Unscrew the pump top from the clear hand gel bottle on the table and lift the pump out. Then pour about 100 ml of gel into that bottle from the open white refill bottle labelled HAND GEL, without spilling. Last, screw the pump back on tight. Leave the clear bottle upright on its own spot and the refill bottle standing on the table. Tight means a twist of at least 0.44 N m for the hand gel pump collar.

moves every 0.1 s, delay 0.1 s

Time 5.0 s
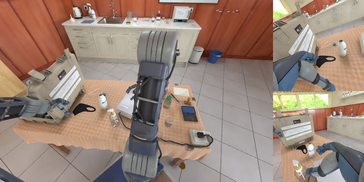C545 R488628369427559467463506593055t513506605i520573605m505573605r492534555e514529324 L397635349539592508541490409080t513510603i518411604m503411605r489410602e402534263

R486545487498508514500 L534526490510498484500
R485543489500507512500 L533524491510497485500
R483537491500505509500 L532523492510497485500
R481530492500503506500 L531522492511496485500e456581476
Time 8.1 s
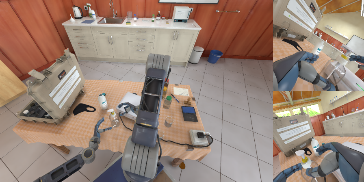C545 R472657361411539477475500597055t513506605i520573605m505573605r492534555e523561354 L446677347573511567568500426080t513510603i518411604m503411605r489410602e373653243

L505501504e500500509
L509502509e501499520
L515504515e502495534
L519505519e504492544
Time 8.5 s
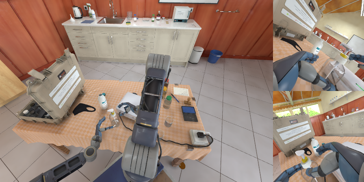C545 R472657361411539477475500597055t513506605i520573605m505573605r492534555e523561354 L448677350573510567568500426080t513510603i518411604m503411605r489410602e373653247

L520504519e506491544
L518502516500500500500t500497501i500503501m500504500r500504500e507492538
L513500511t500487503i500507502m500504501e506493527
L508499507t500497501i500503501m500503500e504494517
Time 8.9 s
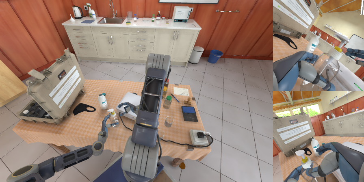C545 R472657361411539477475500597055t513506605i520573605m505573605r492534555e523561354 L457679358573510567567500426080t513509604i518413605m503413605r490412602e376650265

L504499503t500483503i500510502m500506500e502496509
Lt500504499i500499500m500500499
Li500497499
Lm500505500r500505500
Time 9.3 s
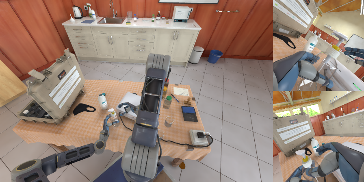C545 R472657361411539477475500597055t513506605i520573605m505573605r492534555e523561354 L458679359573511567568500426074t513503605i518416606m503416605r490414602e377648270

L500500499i500498499m500506500e500497503
Lr500505500e499494506
Lm500505500r500505500
Lm500505500r500505500
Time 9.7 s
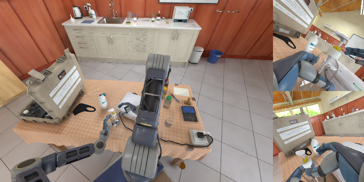C545 R472657361411539477475500597055t513506605i520573605m505573605r492534555e523561354 L458680359573511567568500426075t513507604i518416606m503421605r490420602e377647271

Lm500505500r500505500
Lm500505500r500505500
Lt500490502i500501500m500502500r500501500
Lt501467502i499514502m500507499r500499500
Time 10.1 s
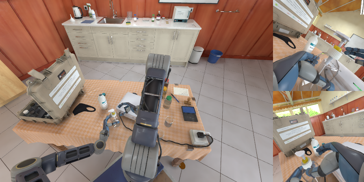C545 R472657361411539477475500597055t513506605i520573605m505573605r492534555e523561354 L458680359573511567568500426073t513507604i518416606m504426605r490426602e377646271

Lt502448495i499525502m500513498r500501500
Lt503444491i499527500m500517497r500508500
Lt503445490m500518497r500511500e500496504
L500500500t503445489r500506500e500493507
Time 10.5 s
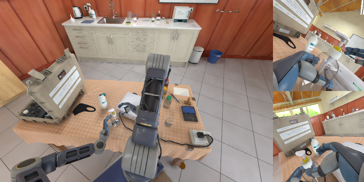C545 R472657361411539477475500597055t513506605i520573605m505573605r492534555e523561354 L458680359573510567568500426065t513503605i517423607m503427605r489426602e377646271

Lt503444489i500524499r500502500e500492508
L501501499i500523499m501515496r501500500e500492509
L501501499e501493509
Li499523499m500515497r500504500e501493508
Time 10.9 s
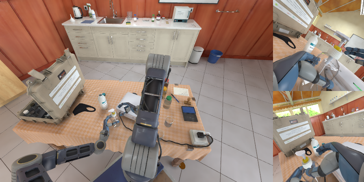C545 R472657361411539477475500597055t513506605i520573605m505573605r492534555e523561354 L458680359573510567568500426064t513503605i518424608m504428605r490426602e377643275

L500502499r500506500e501493508
Le501493508
Lr500502500e502494508
L501503499e502494508
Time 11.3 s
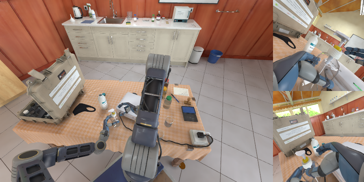C545 R472657361411539477475500597055t513506605i520573605m505573605r492534555e523561354 L458680360573510567568501426064t514503605i518424608m504428605r490427602e377640278

Le502497505
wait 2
Lt500444489r500503500
R500499499
R496501498
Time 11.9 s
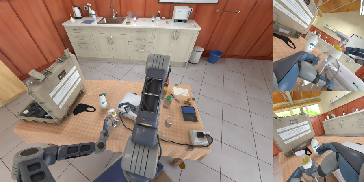C545 R472657361411539477475500597055t513506605i520573605m505573605r492534555e523562354 L458680360573510567568501426064t514503605i518424608m504428605r490426602e377638281

R491503496
R485506494
R480508493
R480508493
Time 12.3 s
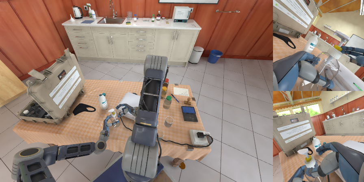C545 R466660360411539477475500597055t513506605i520573605m505573605r492534555e521564356 L458680360573510567568501426064t514503605i518424608m504428605r490426602e377638281

R483507494
R485506495 Lt499444489i499522499
R488505495t500503500i500497500m500496500
R491503496t500513499i500494500m500494499r500500499
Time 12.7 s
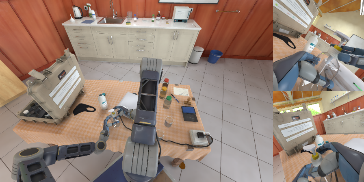C545 R459663358411539477475500597055t513506605i520572605m505573605r492534555e516569359 L458680360573510567568501426064t514503605i518424608m504428605r490426602e377638281

R495502498t500504500i500496500m500496500r500500501
R497501499t500504500i500495500m500495500r500500501
R498500499500500501500t500503500i500495500m500490500
R498500499i500495500m500495500
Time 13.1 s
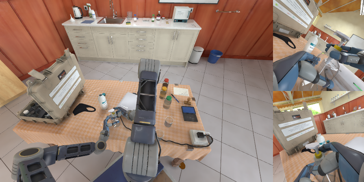C545 R456664357411539477475500597041t513513604i520566605m505566605r492534556e514571360 L458680360573510567568501426064t514503605i518424608m504428605r490426602e377638280

R498500498500500500500t500504500i500495500m500495500 Lt498444489
Rt500504500i500495500m500495500
Rt500504500i500495500
Rt500504500i500495500m500501500
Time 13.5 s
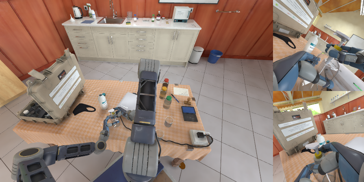C545 R456664357411539477475500597030t513518604i520560605m505560606r492534556e514571361 L458680360573510567568501426064t514503605i518424608m504428605r490426602e377638280

Rt500504500i500494500
R499500498t500504500i500499500
Rt500504500
Rt500504500i500500499
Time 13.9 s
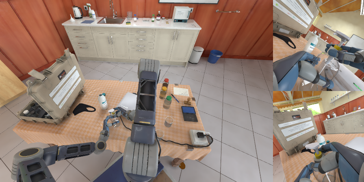C545 R456664357411539477475500597024t513522604i520557606m505562605r492534555e514571361 L458680359573510567568500427064t514503605i518424608m504428605r490426602e377638280

Rt500504500
Rt500504500
Rt500504500 Lt497445489m501515497
Rt500509497i499495499m500494498r500500499
Rt503527488i498486496m499485495r500500498
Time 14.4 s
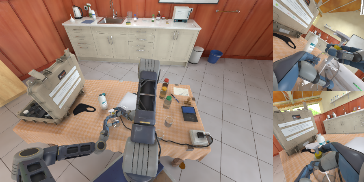C545 R456664357411539477475500597021t513526605i520558605m505562605r492534556e514571361 L458680360573510567568500427064t513503605i518424608m504428605r490426602e377638280

Rt506540474i497477491m499478490
R499500498500499500500t507541470i497477490m499478489r500500498
R500500498500497500500t506540471m499478489r500500498
R500500498499494501500i496482492r500500498
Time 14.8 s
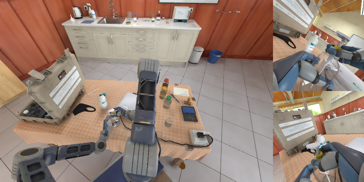C545 R456664357411540477475499597010t514531603i521552603m506557604r491535554e514570360 L458680360573510568568500427064t513503605i518424608m505428605r490426602e377638281

R500500498498489502500i493487494m498478489r500500498
R500500498497484502500i494485493r500500498
R501501498497478501500t505538473i497481492r500501498
R501501498497473501500
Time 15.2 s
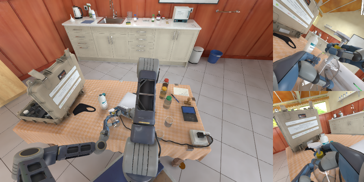C545 R456664357415541465461498592009t514532603i519552604m505557604r491537550e513569360 L458680360573510568568500427064t514503605i518424608m505428605r490426602e378638281

R501501498497468500500t505538472i499480491r500500499
R502501498497464500500m499481490r500499499 L500503499
R502501497496461500500
R502501496496460500500t503537473i495486494 Lt495445489i500521500m499515498r501503500
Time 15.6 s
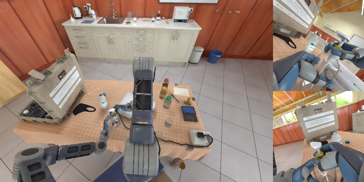C545 R457664356439542433425498567006t517533602i522548602m505555604r491537546e507568360 L458680360572510569569500428064t514503605i518424608m505428605r490426602e378639281

R501501496496460500500
R502501496495460499500
R502501497496461498500i498482491e462523504
R502501498496461498500
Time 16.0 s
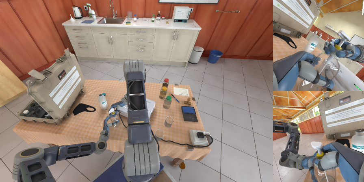C545 R459664355485542411401498516007t518533602i518550603m505554604r492537546e495573362 L458680360572510569569500428064t514503605i519424608m504428605r490426602e378639280

R502501498496462497500
R503501498497464496500
R503501499498470496500
R502501499498478496500
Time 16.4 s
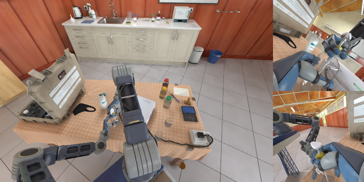C545 R461664356534542416408498461006t518532602i519549603m505554604r492537546e480581362 L458680359573510568568500427064t514503605i519424608m504428605r491426602e377638280

R502501499498488496500
hold
R503501498498499496500
Rt501538473i498484493
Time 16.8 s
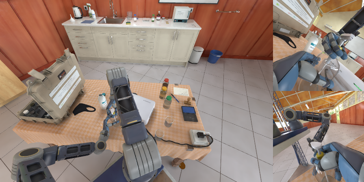C545 R461664356550542425417498444006t518532602i519549603m505554604r491537546e475583361 L458680359573510568568499427064t514503605i519424608m504428605r491426602e377638280

Rt500531482i499488495m499487494 Lt494445489
R502501498t499511495i499496498m500495498
R502500499t500499500i499501500m500501500r500500501
R501500499t501498500i499503501m500503500r501500500
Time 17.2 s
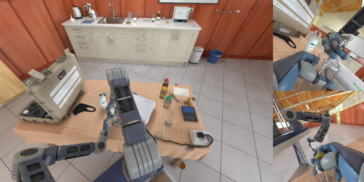C545 R461664356551542425418498443008t517531603i520549603m505555605r491537546e475583361 L458680359573510568568500427064t514503605i519424608m504428605r491426602e377638280

Rt501497500i500505501m500505500r500500501
R500500500499500497500t498482501i501519502m500516500r500499502
Rt496478501i500523501m500516500r500499505
R500499500499500499500t496483500i500515500m500508500r500498509 Li499520500m500515498r500505500
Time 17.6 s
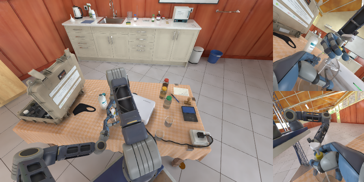C545 R461664356552540424418500443024t518524604i520558605m505562605r492536547e474584361 L458680359573510567568500426064t512503605i519424608m504428605r491426602e377638280

R500499500499501499500t497495500i500502500m500499500
R500499501499507499500m500497500r500499506
R500499501499516500500
R500499502499525500500r500500501e520493504
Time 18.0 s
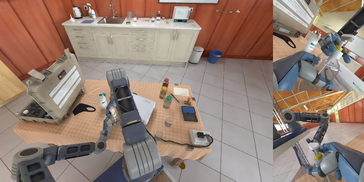C545 R461664357549538421415500447048t513509604i520570605m505569605r492534556e475585362 L458680359573510567568500426064t512503605i519424608m504428606r491426602e377638280

R501499502499532499500r500500499
R502500503498535499500
R502500503498536500500
R503499503499536501500
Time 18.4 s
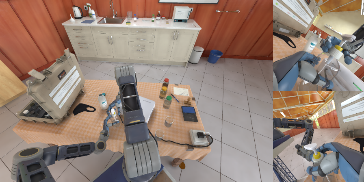C545 R460663358510535407401500490047t513509604i520569605m505569605r492534556e487581363 L458680359573510567568500426064t512503605i519424608m504428606r491426602e377638280

R504499502499536501500
R505500501499536500500e532487497
R506500501499535500500e530488496 Lt497445490i498520500m500515497r500504500
R506500499500535501500e530490495
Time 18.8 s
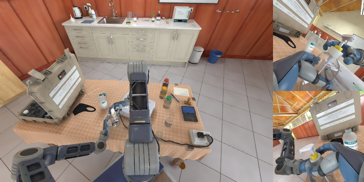C545 R459664359459533415410500544047t513509604i520569605m505569605r492534556e503574363 L458680359573510567568500426064t512503605i519424608m504428606r491426602e377638280

R505499496500535501500
R504499495500536500500
R503499495500535500500
R502499496500528500500
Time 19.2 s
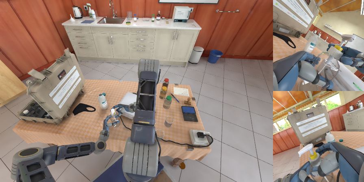C545 R460663359420533449446500584047t513509604i520569605m505569605r492534556e516571360 L458680359573510567568500426064t512503605i518424608m504428606r490426602e377638280

R502500497500519500500t499505500i500495500m500495500
R501500498500510500500
Rt500505500i500495500m500495500
R500499499500499500500t500504500i500495500m500495500
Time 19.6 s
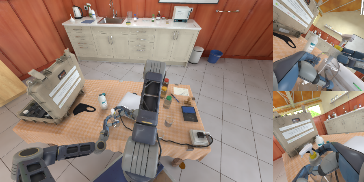C545 R460664359409533476475500597040t512513604i520566605m505565605r492534556e521573360 L458680359573510567568500426064t513503605i518424608m504428606r490426602e377638280

Rt500504500i500495500m500496500
R500499500500498500500t500504500i499500500m500501500
R500499500500496501500t500502500i500499500m500499500
R500499500500491501500t501506499i500496499m500496499r500500498 Lt498445490i499520500
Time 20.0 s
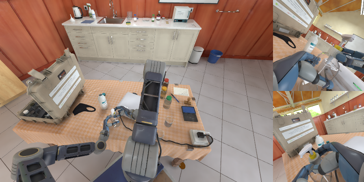C545 R460664359409533474473500596033t513517604i520563606m505562605r492534556e521572360 L458680359573510567568500426064t513503605i518424608m504428606r490426602e377638280

R499499501500484500500t501513497i500492498m500493498
R498499502501475500500t501514496i499491498m500492497r500500497
R498499503501468500500t501515496i499490499m500491498
R497499503500466499500r500500498
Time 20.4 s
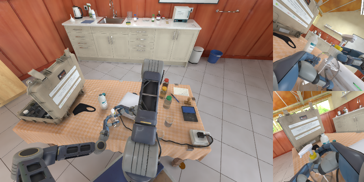C545 R460664359418532453451499587029t513519604i520562605m505561604r492534553e518571360 L458680359573510567568500426064t513503605i518424608m504428606r490426602e377638280

R496499502500465499500r500500498
R496499501500465500500i499491498r500500498e467512507
R496499500500465500500
R495499500500465500500t501514497i499492498r500500498
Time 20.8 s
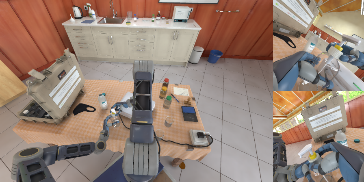C545 R460663360453533418413500550029t513519604i520561606m506561605r492534551e506574363 L458680359573510567568500426064t513503605i518424608m504428606r490426602e377638280

R495499499499465500500
R495499498499465500500
R495499497500465501500t501514497m499493498r500501498
R495499496500465501500t501513497i500493498
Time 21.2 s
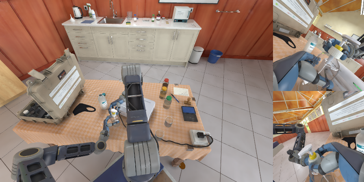C545 R459664360502533405400501499029t513519604i520561605m506560605r492534549e491582364 L458680359573510567568500426064t513503605i518424608m505428606r490426602e377638280

R496499496500466500500i500493499e461518495 Lt499445490r499504501
R497499496499472500500t501514497r500501499
R498499496499480501500t501516496 Lr500506500
R500499497500489501500i499492498 Lr500509500
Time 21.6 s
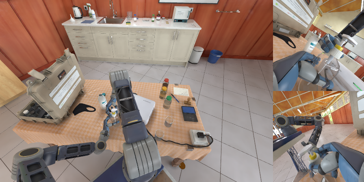C545 R459663360546533417412501452029t512519604i520561605m505560605r492535547e476589363 L458680359573510567568500426064t513503605i518424608m505428606r490426603e378638280

Rt502514497
Ri499493499 Lr500507500
Rm500494499
R501500498t501511498i500495499m500495499
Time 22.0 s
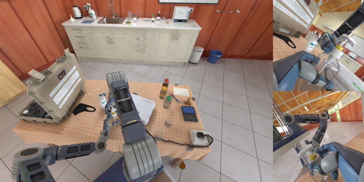C545 R458663360554533423418501443029t512518604i520560605m505560605r492536547e473590362 L458680359573510567568500426064t513503605i518424608m504428606r490427603e378638280

R501500498499501501500t500504500i500498500m500498500
R501500498499503501500t500499500i500501500m500501500
R502500498500509500500t500497500i500503500m500503500
R504500499500515500500t500496500i500505500m500505500
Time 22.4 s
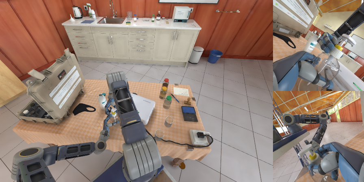C545 R458663360553533422417500444031t512517605i520561606m505561605r492536547e474590362 L458680359573510567568500426064t513503605i518424608m504428606r490427603e378638280

R505500500500524501500t500493500i500507500m500508500r500499504
R505499500500533501500m500506500
R506499500500536501500t500496500r500499505
R506499500500536500500t500499500r500499505e535481501
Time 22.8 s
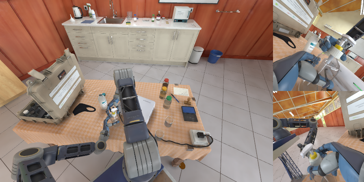C545 R459664360522533408403500476045t512510605i520568606m505568605r492535550e485585364 L458680359573510567568500426064t513503605i518424608m504428606r490427603e377638280

R506499500500536500500r500499504e533480498
R506499499500536500500r500500503e534481496
R506499497500535500500e534483495
R505499496501535500500e533484494
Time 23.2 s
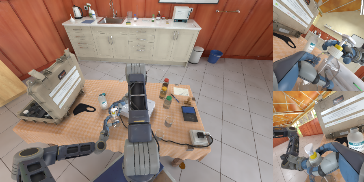C545 R460664360470532410405500531047t512509605i520569606m505569605r492534555e500577364 L458680360573510567568500426064t513503605i518424608m504428606r490427603e377638280

R505499496501535500500e533487493
R505499496500535500500e531492493
R503499495500536501500e529497495
R503499495500535501500e525502497
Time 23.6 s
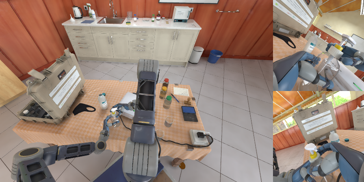C545 R460663359428533438435500576047t512509605i520569606m505569605r492534555e515571360 L458680360573510567568500426064t513503605i518424608m504428606r490427603e377638281

R503499496500528500500
R502500497500520499500t500505500i500495500m500494500
R501500498500510500500m500490500
Rt500505500i500495500m500495500
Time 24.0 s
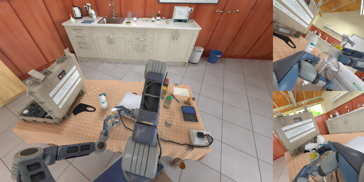C545 R460663359409533474472500596045t512510605i520568606m505568605r492534555e523572360 L458680360573510567568500426064t513503605i518424608m504428606r490427603e377638281

R500499500501499500500t500504500i500495500
R500499499500498500500t500504500m500501500
R500499499500498500500t500501500i500499500m501500500
R500499499500497500500t500503499i500497499m500497499
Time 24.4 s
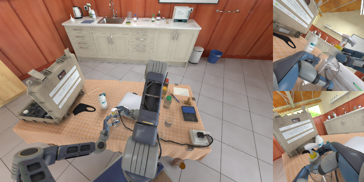C545 R460663359409533475474500596034t512516605i520563606m505563605r492534555e523573360 L458680360573510567568500426064t513503605i518424608m504428606r490427603e377638280

R500499500500491500500t501509498i499494499m500494499r500500498
R499499501500484500500t501515497i499491498m500492498
R498499502500475501500t501514497i499491498r500500497
R497499503500468500500t501514497i499489498m500491498
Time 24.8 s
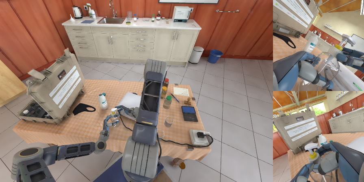C545 R460663359413533463461500592030t513519604i520562605m505562605r492534554e521571359 L458680360573510567568500426064t513503605i518425608m504428606r490427603e377638280

R497499503500465499500r500500498
R497499502500465500500t501515496r500500498
R496499501500465500500i500491498r500500498 Lt500445490i498518500r501507500
R495499500500465500500
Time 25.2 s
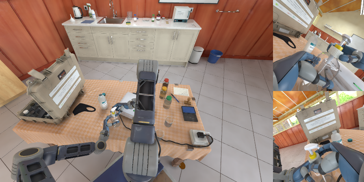C545 R460663360442533425421500561029t513519604i519561605m505561605r492534551e511572362 L458680359573510567568500426064t513503605i518425608m504428606r490427603e377638280

R495499499500465500500t501514496m500493498r500500498
R495499499500465501500e463519505
R495499498500465501500
R495499497500465500500t501515496r500501498
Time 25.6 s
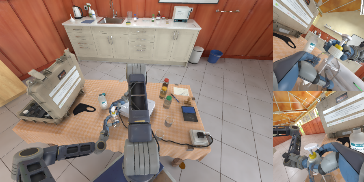C545 R459663360489533406401500512029t513519604i520561605m505561605r492534549e497579364 L458680359573510567568500426064t513503605i518424608m504428606r490427603e377638280

R495499496499464500500
R495499496499466501500
R496499496499472501500
R498499496500480500500r499501500
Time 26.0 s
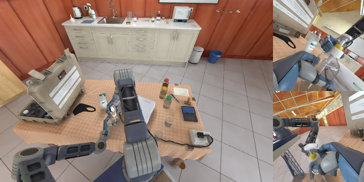C545 R459664360538533413408501460029t512519604i520560605m506561605r492535547e481588364 L458680359573510567568500426064t513503605i518424608m504428606r490427603e378638280

R499499497500490500500
R500499498499497501500
hold
R501499498
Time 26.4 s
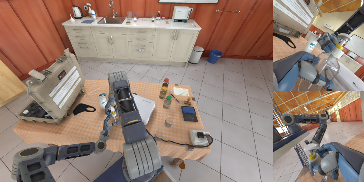C545 R458663360554532422418501443029t512519604i520560605m506560604r491536547e475591363 L458680359573510567568500426064t513503605i518424608m504428606r490427603e378638280

hold
R501497498
R501494498t503516496
R501490498
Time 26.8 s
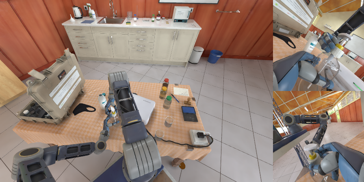C545 R458663360554532422418500443029t512518604i520560605m506560604r491536547e475590363 L458680359573510567568500426064t513503605i518424608m504428606r490427603e378638280

R501485498500502500500
R501481499500506500500
R502479500500511500500e510479497
R503478500500515500500
